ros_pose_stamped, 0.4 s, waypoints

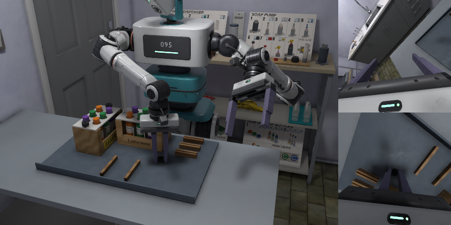R 490 86 867, 0 -1 -100, 36 -93 1, 23. L 526 374 1054, 82 0 -57, -37 -76 -53, 128. Base. Camera 1412 439 1541, -85 -29 -45, -31 95 -2
right_pose: {position: {x: 0.4900, y: 0.0859, z: 0.8667}, orientation: {x: 0.983, y: 0.185, z: 0.000, w: 0.003}}
right_gripper: {position: 0.0228}
left_pose: {position: {x: 0.5259, y: 0.3741, z: 1.0542}, orientation: {x: -0.833, y: 0.304, z: -0.434, w: 0.158}}
left_gripper: {position: 0.1280}
base: {forward: 0.0000, left: 0.0000, turn_left: 0.000}

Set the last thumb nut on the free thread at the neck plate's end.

right_pose: {position: {x: 0.4750, y: 0.0631, z: 0.9601}, orientation: {x: 0.960, y: 0.279, z: 0.002, w: 0.001}}
right_gripper: {position: 0.0000}
left_pose: {position: {x: 0.5258, y: 0.3741, z: 1.0543}, orientation: {x: -0.833, y: 0.304, z: -0.434, w: 0.158}}
base: {forward: -0.0001, left: 0.0000, turn_left: 0.000}
